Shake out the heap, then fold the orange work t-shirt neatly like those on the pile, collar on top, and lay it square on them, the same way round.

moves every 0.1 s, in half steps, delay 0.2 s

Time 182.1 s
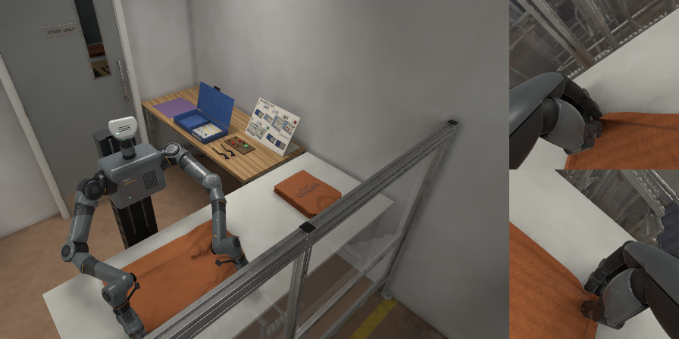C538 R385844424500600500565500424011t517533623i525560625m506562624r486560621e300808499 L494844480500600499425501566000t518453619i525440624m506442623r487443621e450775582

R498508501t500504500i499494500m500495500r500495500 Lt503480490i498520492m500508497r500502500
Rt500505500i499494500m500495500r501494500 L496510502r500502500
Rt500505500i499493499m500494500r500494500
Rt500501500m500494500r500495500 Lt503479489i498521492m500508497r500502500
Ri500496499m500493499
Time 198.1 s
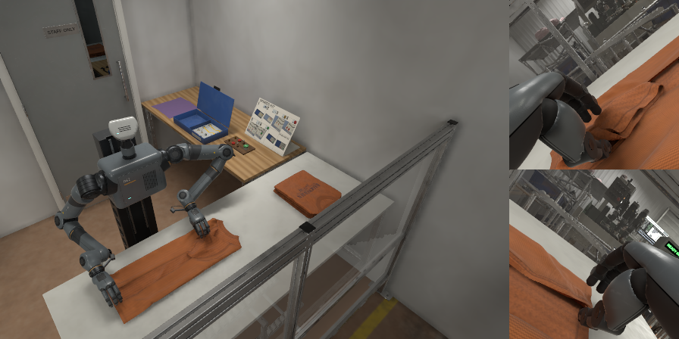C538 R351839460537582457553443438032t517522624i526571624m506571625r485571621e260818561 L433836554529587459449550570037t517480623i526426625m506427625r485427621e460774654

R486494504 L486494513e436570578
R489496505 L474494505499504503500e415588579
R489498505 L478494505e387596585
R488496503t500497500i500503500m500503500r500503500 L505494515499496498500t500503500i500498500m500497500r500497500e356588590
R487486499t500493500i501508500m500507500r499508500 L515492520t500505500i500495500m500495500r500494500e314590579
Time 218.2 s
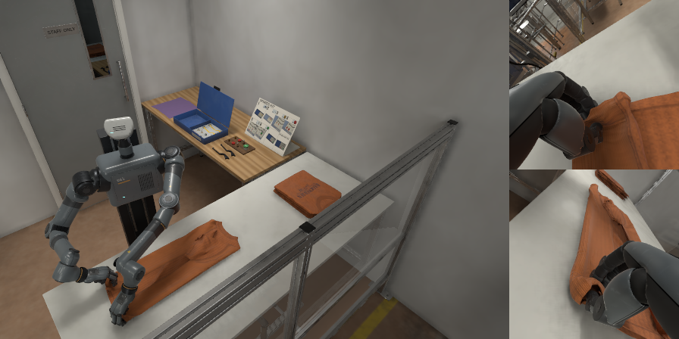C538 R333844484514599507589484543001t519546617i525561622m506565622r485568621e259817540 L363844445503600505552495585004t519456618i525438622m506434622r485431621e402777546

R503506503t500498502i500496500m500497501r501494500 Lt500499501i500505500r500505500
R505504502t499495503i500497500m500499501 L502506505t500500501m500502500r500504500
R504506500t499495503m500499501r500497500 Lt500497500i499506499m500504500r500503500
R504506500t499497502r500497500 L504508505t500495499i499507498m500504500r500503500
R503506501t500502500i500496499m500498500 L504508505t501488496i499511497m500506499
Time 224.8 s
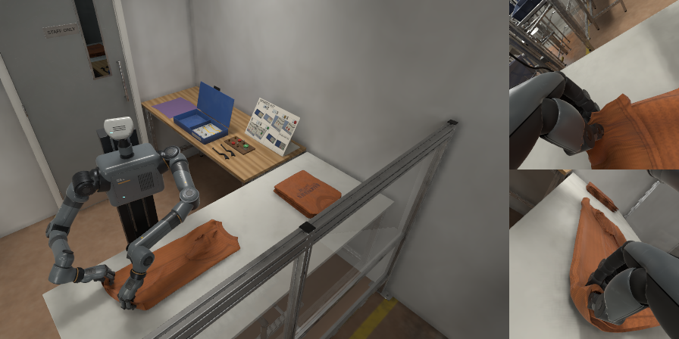C538 R333841485524596512587474542013t517535622i525564624m506566624r486565622e259818541 L371831452501600500552499585000t518457621i525440625m506441624r487446622e425773552

Rt500491500r500505499
hold
Ri500499500
Rt500501500
hold
hold
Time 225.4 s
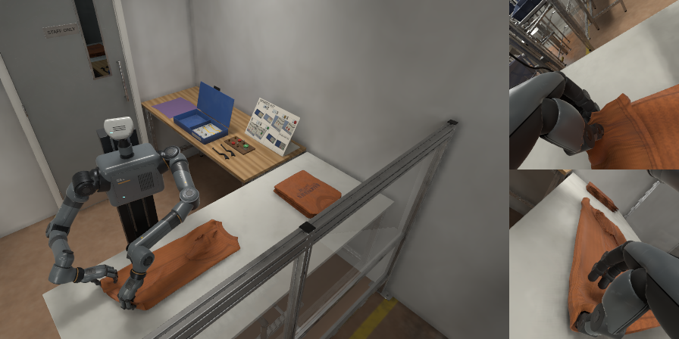C538 R333841485524596512587474542047t517515623i526578624m506579624r485578621e259818541 L371831452501600500552499585000t518457621i525440625m506441624r487446622e425773552

Rt500497500i500503500m500502500r500503500
R496496495501498497500t500497500
R491492489503496492500
R487492486505496491500
R488492488505496491500
R488492488505494491500
R489492485504494489500t500498500i500502500m500503500r500502500 L501498502
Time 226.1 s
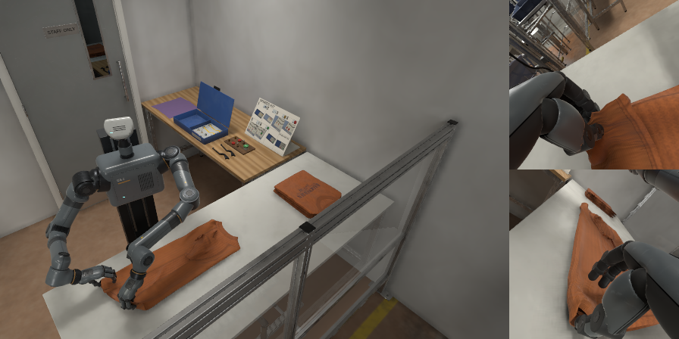C538 R331840483528595515584468543051t517513623i527581624m506581624r484581621e260818540 L371831452501600500552499585000t518457621i525440625m506441624r487446622e425773552

R490492476508494488500t500497500e502490475 L501494502
R488494468509494485500r500502500e497478462 L501488502
R486494463511492484500e494470457 L502486499
R486494463511492484500e497470453 L503486501
R488494462509492485500e503470453 L501486502
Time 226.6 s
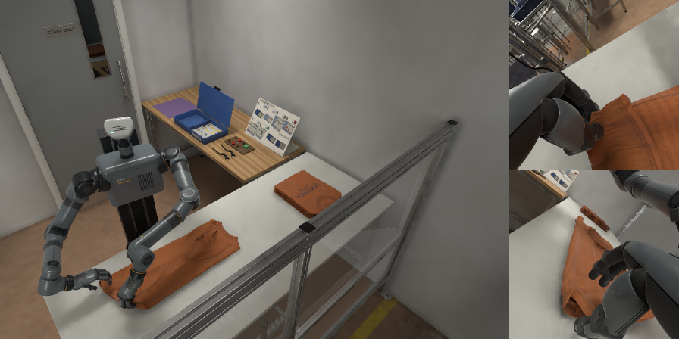C538 R328837477538590523577456546056t517510623i527583624m506583624r484583621e260814532 L372829452501600500552500585000t518457621i525440625m506441624r487446622e426772552

R489492461509492485500e507468451 L502484504
R488492462511492484500e511468451 L501484502
R488494464510494487500e515472454 L501488502
R492496477505496491500e512482473 L500492500
hold
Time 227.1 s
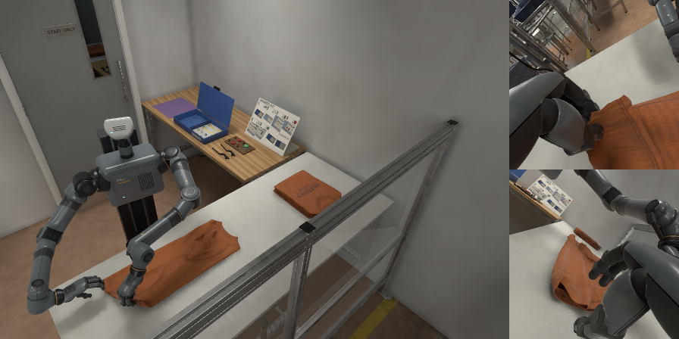C538 R325835468547582533567442546057t517510623i527583624m506583624r484583621e262807521 L372826453501600500552499585000t518457621i525440625m506441624r487446622e427771552

L501498502
hold
hold
hold
hold
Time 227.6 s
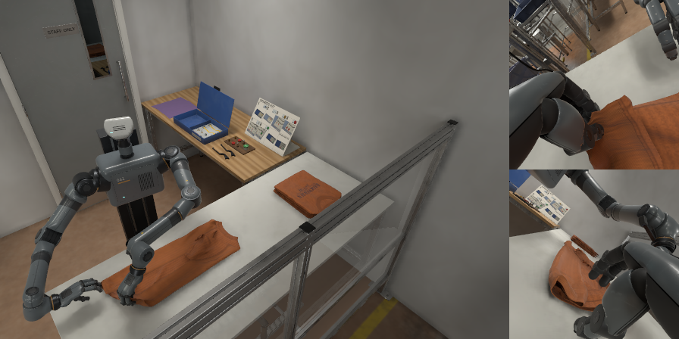C538 R324835465550579536564439546057t517510623i527583624m506583624r484583621e263805518 L372825453501600500552499585000t518457621i525440625m506441624r487446622e427770552

R519502494 L501496502
R536504488 L501494502
R545504487 L503492501
R545504487 L505494502
R544504485 L503492503
R544504485 L502492504
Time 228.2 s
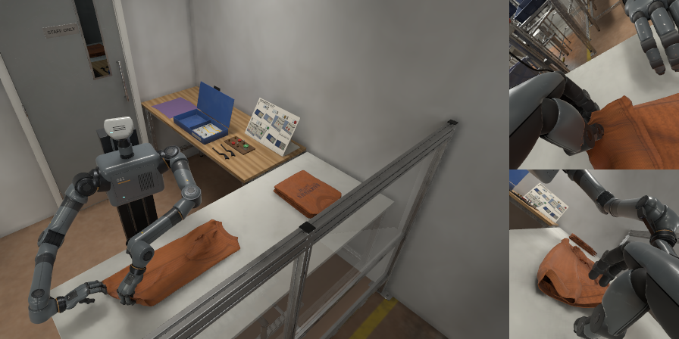C538 R333836463550579536564439546057t517510623i527583624m506583624r484583621e269805514 L372824453501600500552499585000t518457621i525440625m506441624r487446622e428770552

R544504485 L501492502
R545504487 L501494502
R544504485 L501494502
R540504487 L502492504
R525502493
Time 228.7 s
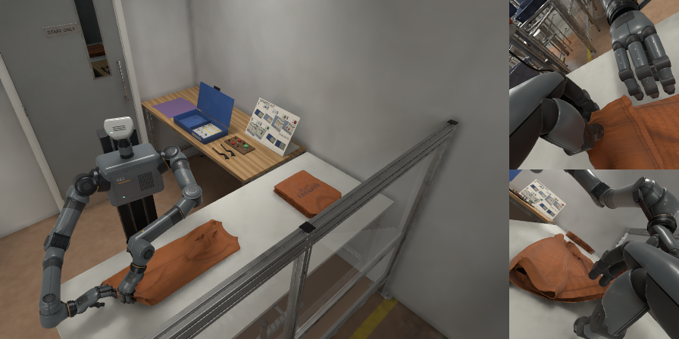C538 R345837459550579536564439546057t517510623i527583624m506583624r484583621e278805509 L373822454501600500552499585000t518457621i525440625m506441624r487446622e429769553

hold
hold
L500500500
hold
hold
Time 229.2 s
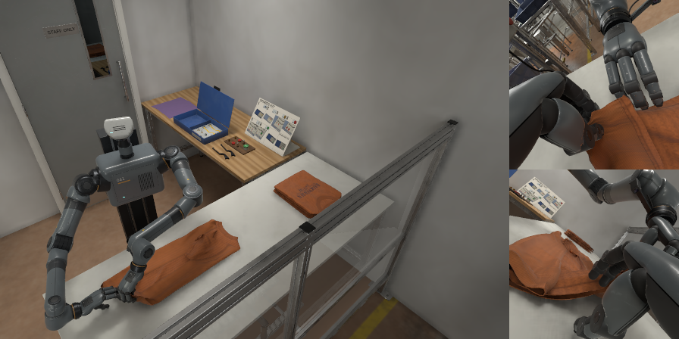C538 R348837458550579536564439546057t517510623i527583624m506583624r484583621e281805508 L373821454501600500552499585000t518457621i525440625m506441624r487446622e429769553

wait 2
R500500500
R502504499
hold
R503506501
R501506502
R501506502
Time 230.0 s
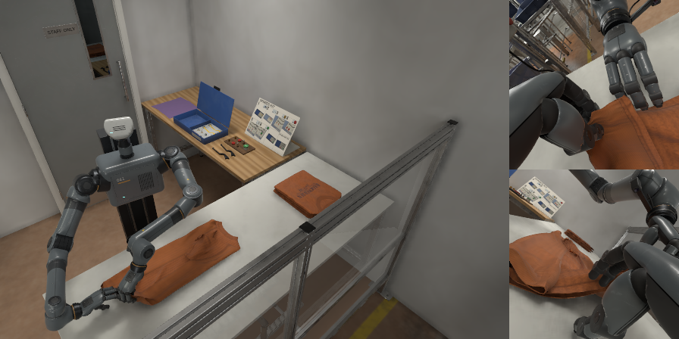C538 R348838458550579536564439546057t517510623i527583624m506583624r484583621e281805508 L373821454501600500552499585000t518457621i525440625m506441624r487446622e429769553

R501504502
R500500500
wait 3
Rt500499501
hold
hold
R505500507
R513500514
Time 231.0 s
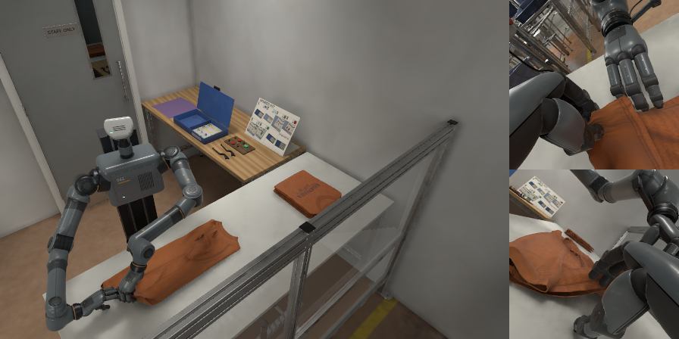C538 R348839458550579536564439546056t517510624i527583624m506583624r484583621e281805508 L373821454501600500552499585000t518457621i525440625m506441624r487446622e429769553

R515500520
R516500521t500499499
R516500521
R517498519
R517498519
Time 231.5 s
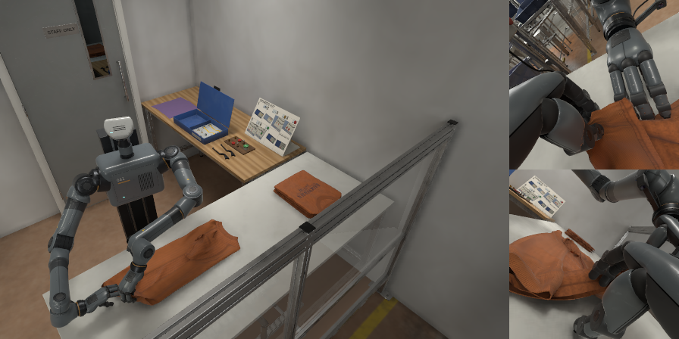C538 R352839462550579536564439546057t517510624i527583624m506583624r484583621e280808511 L373821454501600500552499585000t518457621i525440625m506441624r487446622e429769553

R515498520
R515498520t500501500
R515500520
R506500519
R493500518
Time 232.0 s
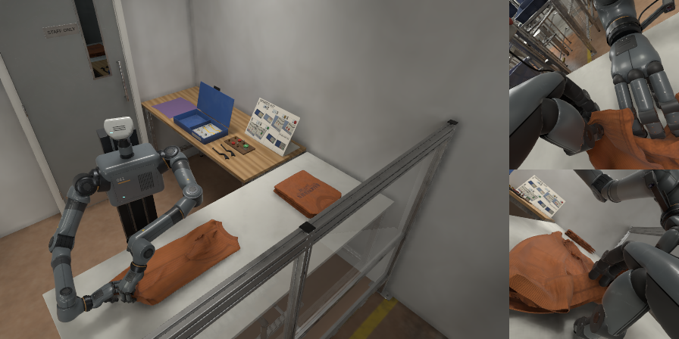C538 R356838467550579536564439546057t517510623i527583624m506583624r484583621e279810514 L373821454501600500552499585000t518457621i525440625m506441624r487446622e429769553

R485498515
R483500516
R483500516
R483500516
R483500516
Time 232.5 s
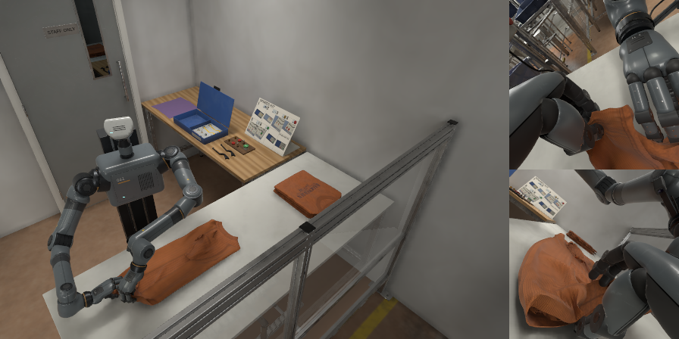C538 R353838472550579536564439546056t517510623i527583624m506583624r484583621e274812518 L373821454501600500552499585000t518457621i525440625m506441624r487446622e429769553

R483500516
R481500517
R481498517
R481498517
R479500516
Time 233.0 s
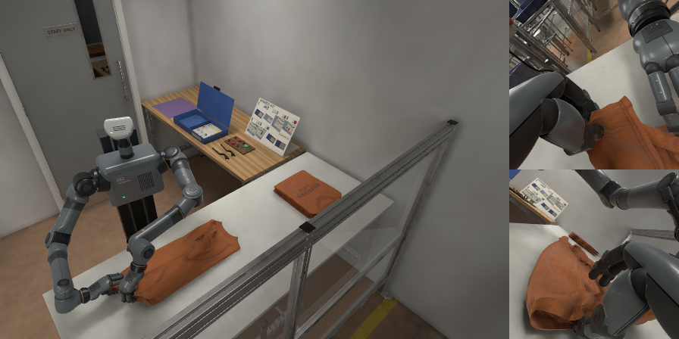C538 R348838476550579535564439546056t517510623i527583624m506583624r484583621e269813522 L373821454501600500552499585000t518457621i525440625m506441624r487446622e429769553

R479500516
R479500516
R479500516
R479500518
R486500513e482494510
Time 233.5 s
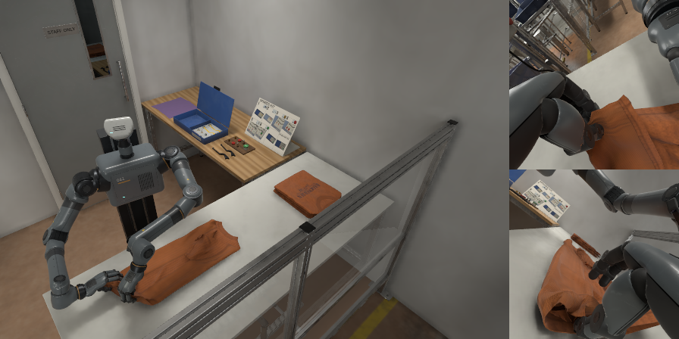C538 R342838480550579535564439546056t517510623i527583624m506583624r484583621e264813526 L373821454501600500552499585000t518457621i525440625m506441624r487446622e429769553

R493500505
hold
hold
hold
hold
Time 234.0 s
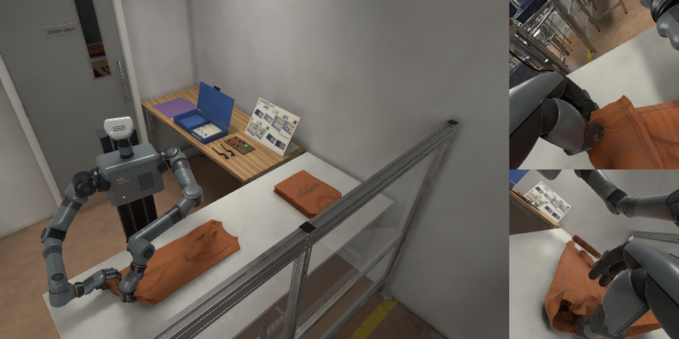C538 R340838482550579536564439546056t517510623i527583624m506583624r484583621e262812528 L373821454501600500552499585000t518457621i525440625m506441624r487446622e429769553

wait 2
R492496492
R482492484
R478490479
R479492481
R479490481
R479490483501502502500t500498500i500502500m500502500r500502500
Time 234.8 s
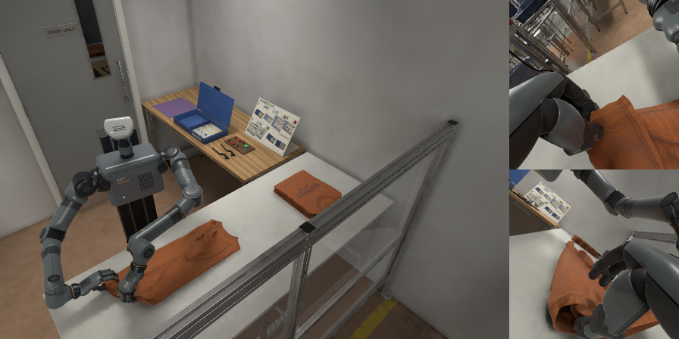C538 R337837479550579536564439546056t517510623i527583624m506583624r484583621e262811526 L373821454501600500552499585000t518457621i525440625m506441624r487446622e429769553

R482486495497510508500
R484480509493520514500
R488476516491526519500
R488476518491526519500
R490478517490526517500
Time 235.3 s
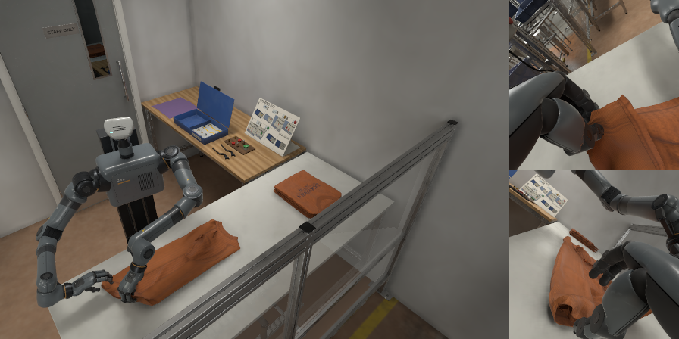C538 R332834476548582530571443542059t517509623i527584624m506585624r484585621e257809528 L373821454501600500552499585000t518457621i525440625m506441624r487446622e429769553

R491480515492526517500
R498488516494524516500
R504498518496524517500
R508504518498524516500
R507504516498522516500
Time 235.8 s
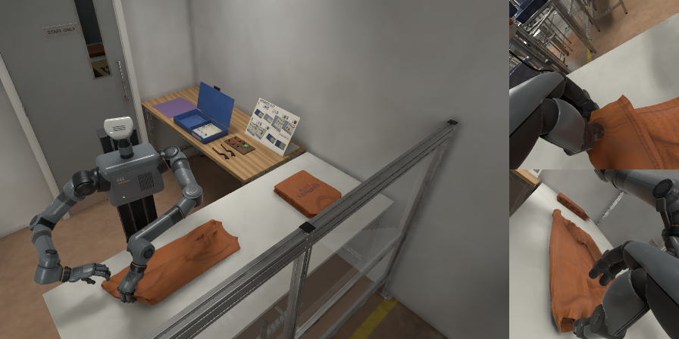C538 R329829480537592512589461525060t517508623i527584624m506585624r484585621e245804541 L373821454501600500552499585000t518457621i525440625m506441624r487446622e429769553

R507504516498522516500e477478521
R507504516498522516500
R508504518498522516500
R507504516498524514500
R507504516498524514500
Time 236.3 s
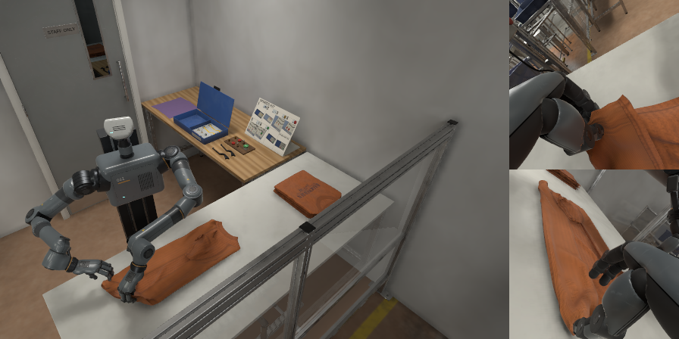C538 R331830484524597504597475506060t517508623i527584624m506585624r484585621e239798546 L373821454501600500552499585000t518457621i525440625m506441624r487446622e429769553

R507502516498522514500
R507502510498512510500
hold
R500500500500500500500
hold
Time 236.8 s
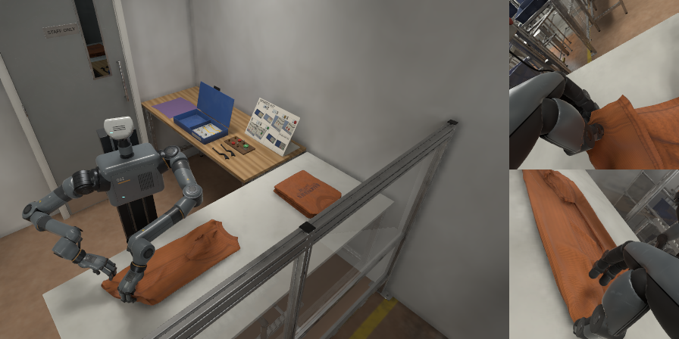C538 R332831488514599498599486489060t517508623i527584624m506585624r484585621e237796548 L373821454501600500552499585000t518457621i525440625m506441624r487446622e429769553

R500502500
R499510498
R501520497
R501526497
R501526497
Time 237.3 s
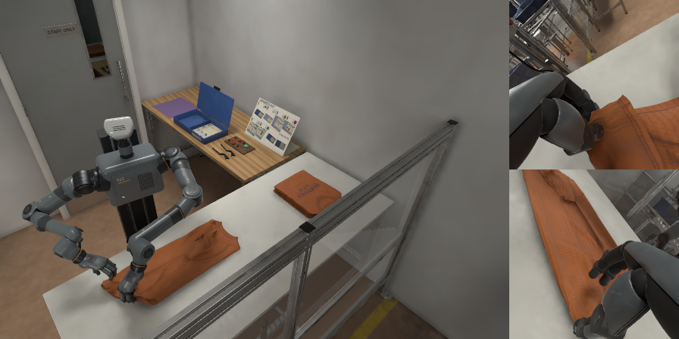C538 R332833488514599499598486489060t517508623i527584624m506585624r484585621e237796549 L373821454501600500552499585000t518457621i525440625m506441624r487446622e429769553

R501526497500502500500
R501524497
R500516500
hold
hold
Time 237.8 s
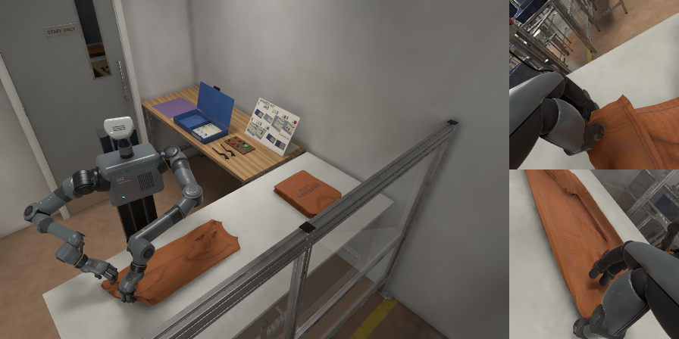C538 R332839487514599499598486489060t517508623i527584624m506585624r484585621e238797549 L373821454501600500552499585000t518457621i525440625m506441624r487446622e429769553

hold
R502502499
R502506499
R500508500
R501508502
R501508502
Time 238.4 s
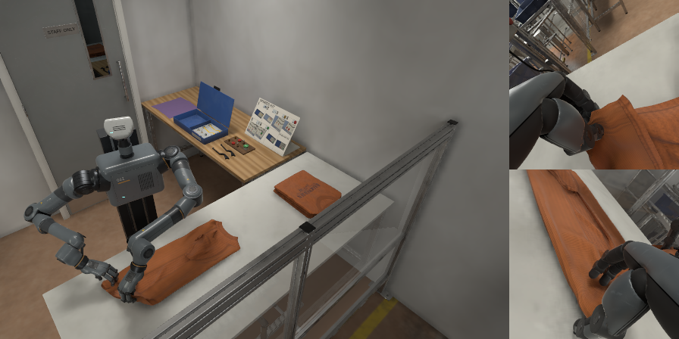C538 R333841487514599499598486489060t517508623i527584624m506585624r484585621e238798549 L373821454501600500552499585000t518457621i525440625m506441624r487446622e429769553

R502508499
R502508499
R500508500
R500508500
R500500500
